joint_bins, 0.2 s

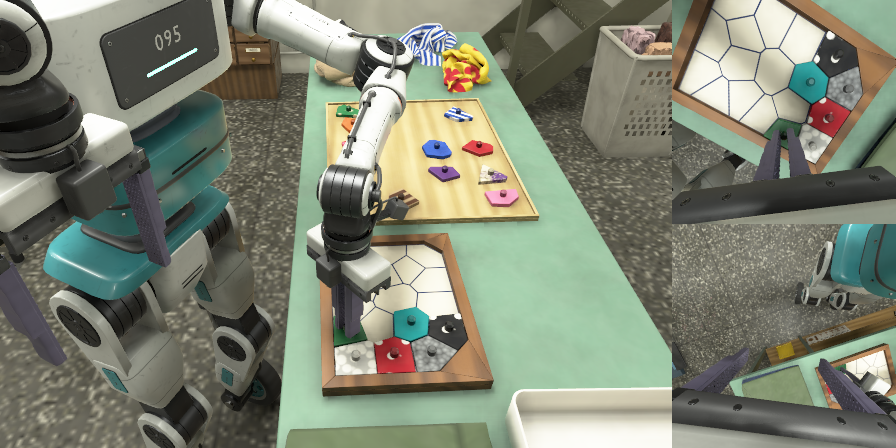R joints 114 75 -84 130 -65 108 -120, 299 -300 310, 0 0 -100, 0 100 0, 128. L joints 73 8 -92 85 73 -84 -33, 423 -25 39, 0 0 -100, 93 -38 0, 13. Torso joints 402. Base. Camera 662 -503 687, -36 68 -64, 89 46 -2

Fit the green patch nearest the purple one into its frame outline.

128 128 128 128 128 128 128 255 128 127 128 127 128 128 128 63 128 128 128 128
